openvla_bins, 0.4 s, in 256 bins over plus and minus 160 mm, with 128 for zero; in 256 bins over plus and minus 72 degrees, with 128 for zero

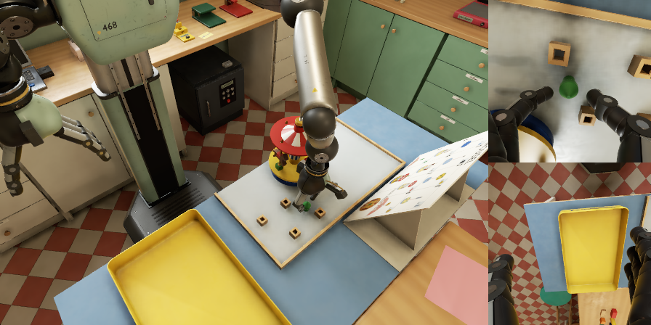R -331 7 550, 1 65 76, 78 -48 40, 126, tips 0 -75 145, 23 74 147, 0 74 147, -23 74 147. L 187 116 903, 1 65 76, -72 53 -44, 38, tips 0 29 145, 23 -102 130, 0 -27 147, -23 -102 129. Base. Camera 811, -2 -65 -76

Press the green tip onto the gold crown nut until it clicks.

128 128 128 128 128 128 255 128 128 128 128 128 128 128 128 128 128 128 128 129 133 135 128 128 128 77 128 128 128 128 128 128 128 128 128 128 128 128 128 128 128
